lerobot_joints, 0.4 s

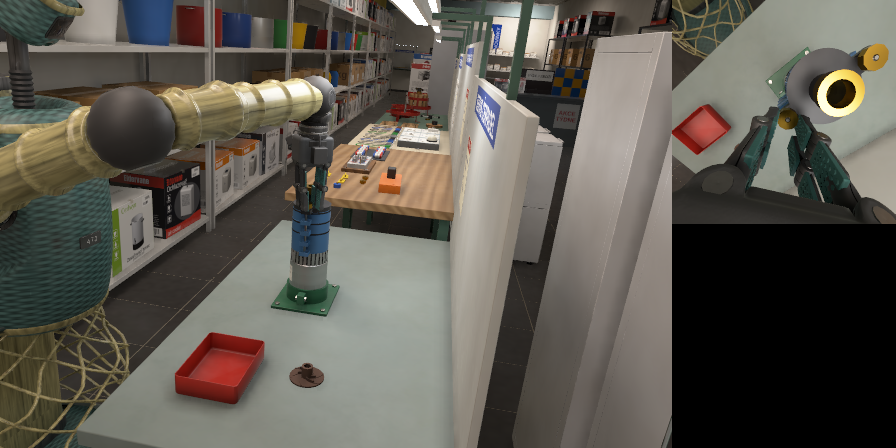R joints 113 9 89 93 113 91 -51, 635 211 1020, 0 1 -100, 71 70 1, 23. Torso joints 478. Base. Camera 1057 -873 1359, -30 90 -32, 94 33 7
{"j1.pos": 113.1, "j2.pos": 8.7, "j3.pos": 88.6, "j4.pos": 92.5, "j5.pos": 112.7, "j6.pos": 90.7, "j7.pos": -50.7, "grip.pos": 21, "t1.pos": 478.0, "forward.pos": 0.0, "left.pos": 0.0, "turn_left.pos": 0.0}

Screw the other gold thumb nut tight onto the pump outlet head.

{"j1.pos": 116.9, "j2.pos": 8.9, "j3.pos": 84.6, "j4.pos": 94.0, "j5.pos": 116.4, "j6.pos": 87.4, "j7.pos": -13.3, "grip.pos": 14, "t1.pos": 477.2, "forward.pos": 0.2, "left.pos": 0.0, "turn_left.pos": 0.0}
